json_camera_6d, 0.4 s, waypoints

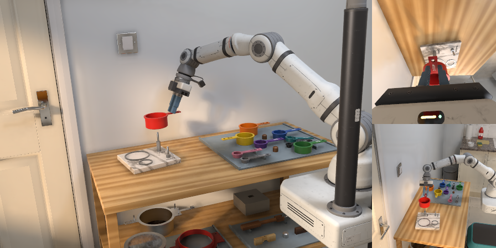R -57 -59 1617, -34 94 7, 43 22 -87, 19. Base. Camera 571, -6 -96 -27
{"arm": {"position": [-0.057, -0.059, 1.617], "rotation": [0.835, 0.265, 0.482, 0.434, 0.222, -0.873], "gripper": 0.019}, "base": [0.000, 0.000, 0.000]}

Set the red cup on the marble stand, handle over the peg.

{"arm": {"position": [-0.128, -0.016, 1.588], "rotation": [0.817, 0.268, 0.510, 0.464, 0.220, -0.858], "gripper": 0.011}, "base": [0.000, 0.000, 0.000]}
